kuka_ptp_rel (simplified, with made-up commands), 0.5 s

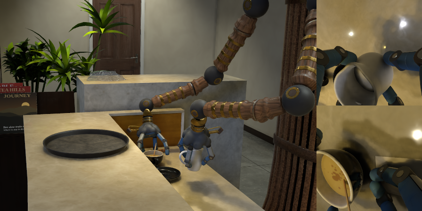R joints 73 31 -79 61 64 -74 122, 573 -388 29, 4 50 -87, -75 -55 -35, 103, tips 0 -108 178, 15 0 179, 0 15 179, -102 0 179. L joints 48 40 -111 96 57 -65 8, 473 -36 125, -13 -41 -90, -69 69 -21, 66, tips 0 45 178, 42 1 178, -1 -41 178, -46 -1 178. Torso joints 699. Camera 1177 1543 721, -31 -93 -20, -95 31 2

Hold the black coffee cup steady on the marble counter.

R: PTP_REL {A1 0.20, A2 -0.09, A3 -0.11, A4 0.23, A5 -0.14, A6 -0.04, A7 0.09}
R: GRIP(102.9)
L: PTP_REL {A1 -16.28, A2 -2.54, A3 13.12, A4 -6.10, A5 -10.12, A6 1.49, A7 16.42}
L: GRIP(51.1)
L: SET_index({index_x 0.5, index_y -0.9, index_z 0.3})
